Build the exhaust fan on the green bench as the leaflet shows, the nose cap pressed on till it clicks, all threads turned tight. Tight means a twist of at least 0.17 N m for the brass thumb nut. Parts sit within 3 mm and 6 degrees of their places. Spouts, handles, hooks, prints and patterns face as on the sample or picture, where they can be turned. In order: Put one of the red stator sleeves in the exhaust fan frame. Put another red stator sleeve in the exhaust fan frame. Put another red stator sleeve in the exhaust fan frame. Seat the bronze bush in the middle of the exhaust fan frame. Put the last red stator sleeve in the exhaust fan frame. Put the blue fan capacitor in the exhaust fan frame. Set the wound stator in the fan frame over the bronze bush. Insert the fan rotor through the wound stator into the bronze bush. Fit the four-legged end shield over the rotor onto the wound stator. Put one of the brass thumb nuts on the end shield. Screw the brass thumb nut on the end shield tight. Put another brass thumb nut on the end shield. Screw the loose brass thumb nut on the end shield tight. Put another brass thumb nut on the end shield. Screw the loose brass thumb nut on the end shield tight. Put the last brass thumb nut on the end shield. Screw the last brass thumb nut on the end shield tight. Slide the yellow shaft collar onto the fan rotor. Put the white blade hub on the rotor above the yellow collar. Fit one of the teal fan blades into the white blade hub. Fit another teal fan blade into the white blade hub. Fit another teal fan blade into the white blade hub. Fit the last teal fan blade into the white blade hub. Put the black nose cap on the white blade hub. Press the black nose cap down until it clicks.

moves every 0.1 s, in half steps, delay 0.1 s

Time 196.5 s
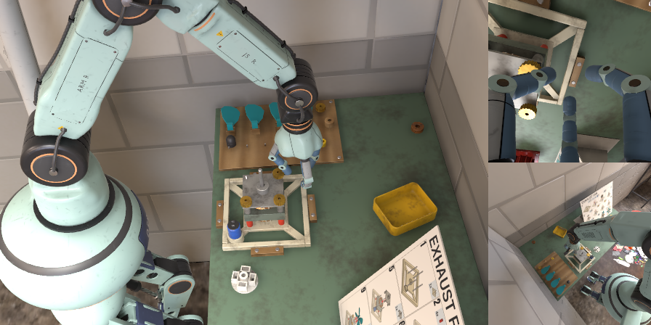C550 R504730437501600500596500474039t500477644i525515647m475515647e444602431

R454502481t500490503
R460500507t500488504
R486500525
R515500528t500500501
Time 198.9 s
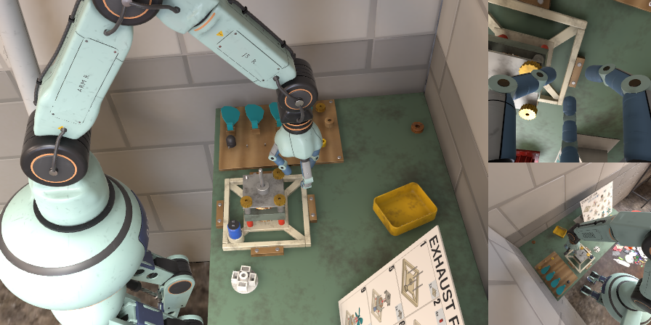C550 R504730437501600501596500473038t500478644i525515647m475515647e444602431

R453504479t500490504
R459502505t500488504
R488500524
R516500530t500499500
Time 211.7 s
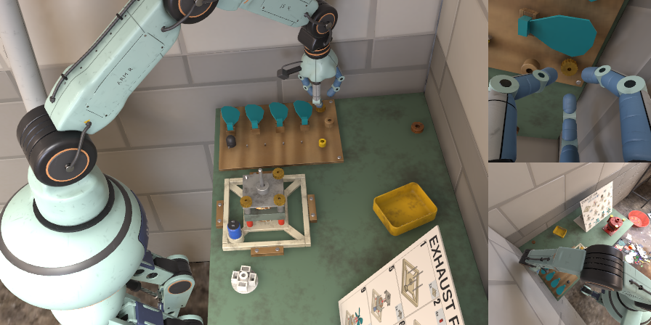C550 R521741507503600507520493598033t500475646i521512647m479512646e460628463

R502530499509496512500
R500534500505498509500
R500532500
R500524500
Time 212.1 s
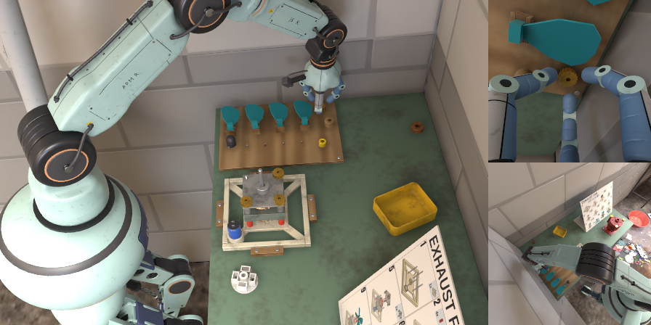C550 R521748507496599512519489598033t500475646i521512647m479512646e464634463

R500514500
hold
hold
Rt500504501i496497500m503498501
hold
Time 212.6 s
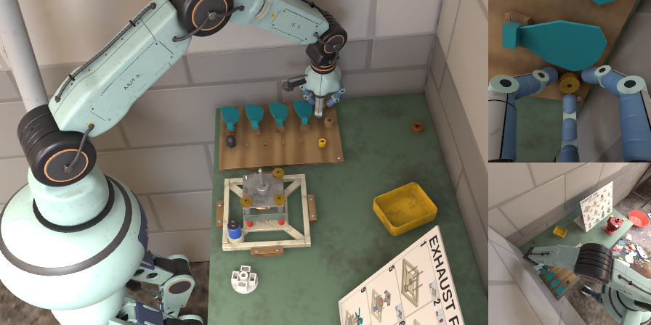C550 R521750507496599512519489598033t500476646i521512647m479512646e464635463

Rm503498500
Rt500505500i495498500m505497500
Rt500506500i496498500m505497500
Ri495498500
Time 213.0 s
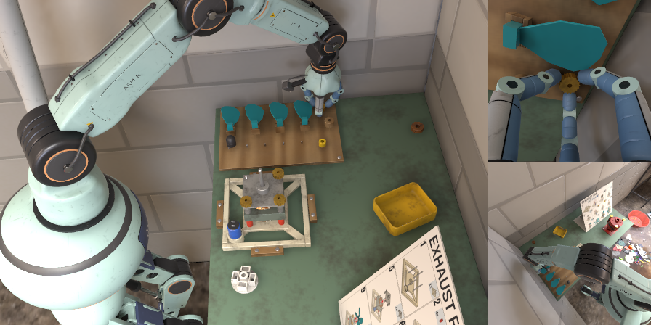C550 R521750507496599512519489598022t500482647i516509647m483510647e464635463

Rt500502499i497498499m503498499
Rt500505496i492495495m508495495
Rt500509495i487492492m513492492
Rt500511495i486492492m514492492
Ri487493493
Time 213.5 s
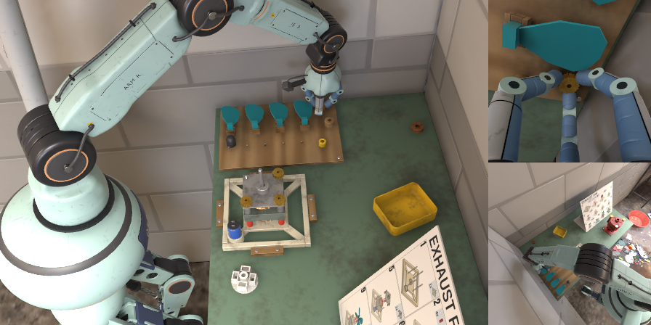C550 R521750507496599512519489598019t500482646i515508646m484509646e464635463

hold
hold
R500480500
R499458496
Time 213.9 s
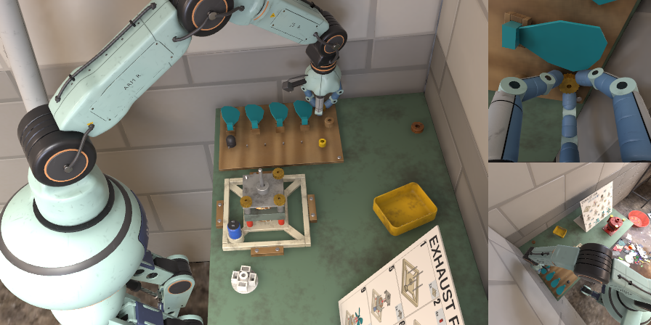C550 R521748507496599512519489598019t500483646i515508646m485509646e464634463

R486440482500496500500
R474432461500492500500
R462436442500488500500
R452448433498486501500
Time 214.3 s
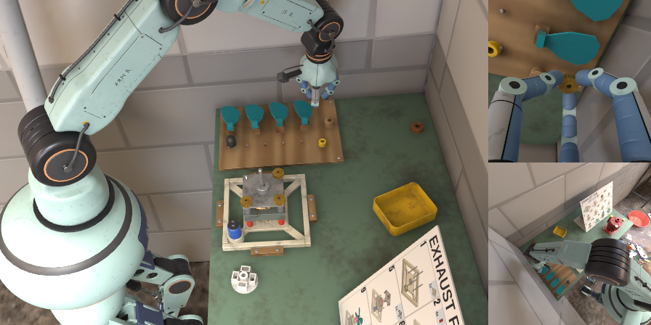C550 R516735499496599512513489598019t500483646i515508646m485509646e457621456

R450454427498486501500
R450458425497484499500
R446458422497482499500
R446460422496480501500
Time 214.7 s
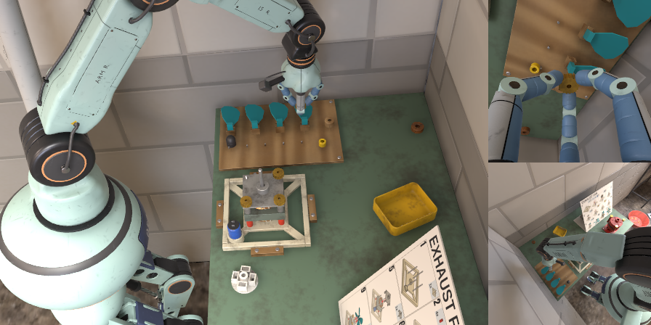C550 R505725483496599511502490599019t500483646i515508646m485509646e447607447

R447462420496480501500
R447464420498480501500
R445468420498480501500
R445470420496482501500
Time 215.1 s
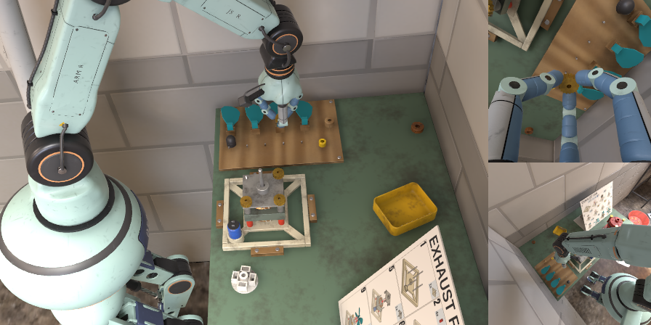C550 R493717466495599509487490599019t500483646i515508646m485509646e434598437

R445472418496482500500
R445474418497482499500
R445478418498484501500
R448492421498488501500
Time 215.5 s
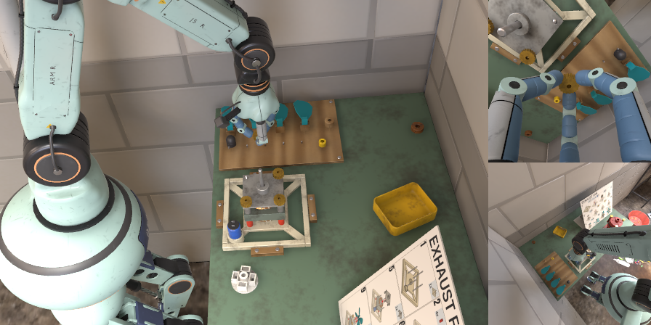C550 R480712448494600507474492596019t500483646i515508646m485509646e420591430

R466528445498492501500i488494494
R482562470498494501500
R494566490
R499550498
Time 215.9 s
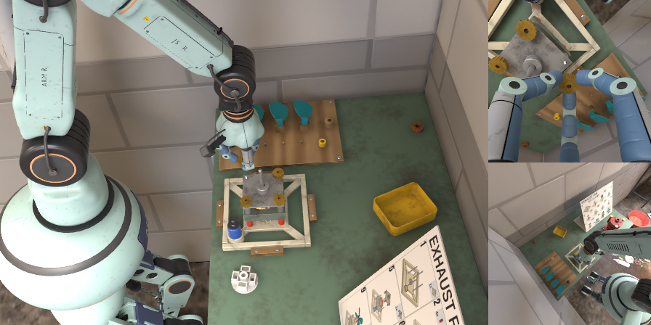C550 R475721440494600507470492595019t500483646i515508646m485509646e423592429

R500526500
hold
hold
R500500500
R499504498498500501500
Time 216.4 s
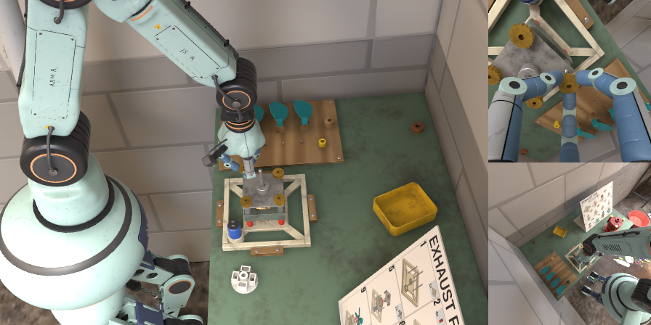C550 R475725440494600506470492595019t500483646i515508646m485509646e426593430

R499508498
R500508500
R500508500
R501508497
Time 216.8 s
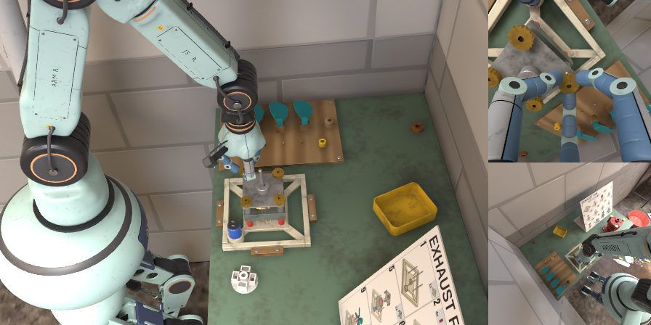C550 R475726439494600506470493595019t500483646i515508646m485509646e428594430

R501508497
R500508500
R498508501
R500508500
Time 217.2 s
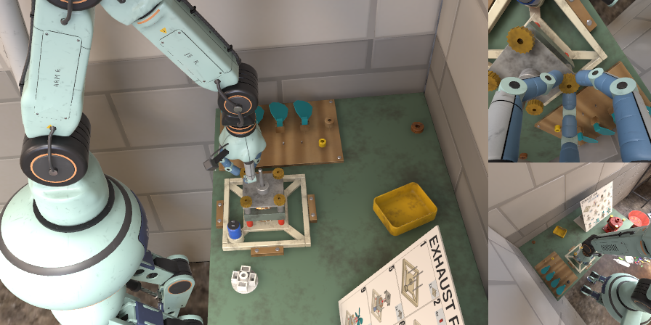C550 R475728439494600506470493595019t500483646i515508646m485509646e429594430

R500508500500506500500
R500504500499534503500
R500500500495566504500
R497500499495580504500
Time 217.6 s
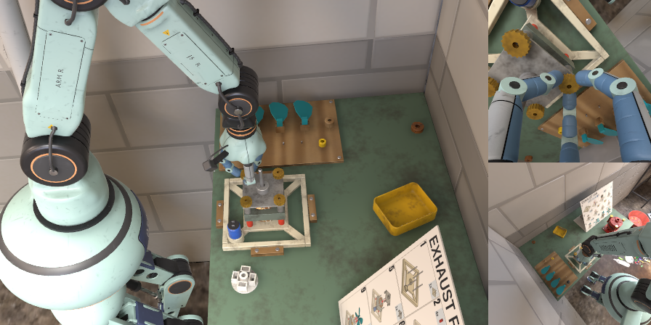C550 R475729439493600506487493599019t500483646i515508646m485509646e431595430

R497500499495582504500
R499500498496582506500
R500500500496584506500
R497500499495584504500
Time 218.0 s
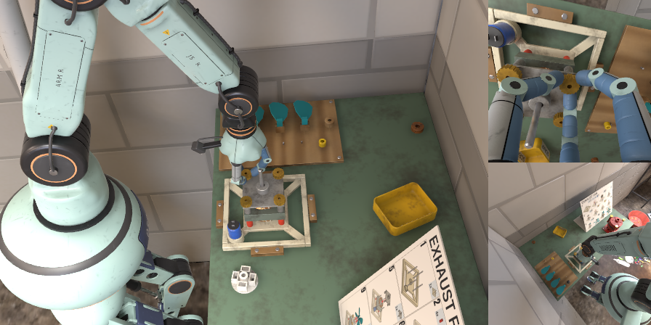C550 R475729439493600506547498588019t500483646i515508646m485510646e431595430

R497500499495576504500i487494494m512490493
R497500499497548503500
R497500499499516503500
hold
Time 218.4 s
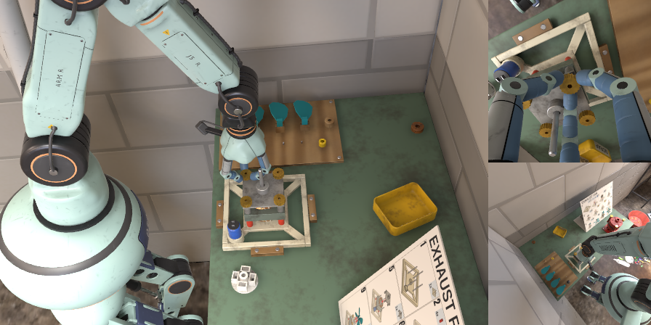C550 R475729439494600506581502559019t500484646i515509646m485510646e430595430

hold
R498498501493500494500t500505498i493497497m506495497
R498496501489500487500t500501500i499500500m501500500
R498500501492500490500t500498500i502501500m498501500
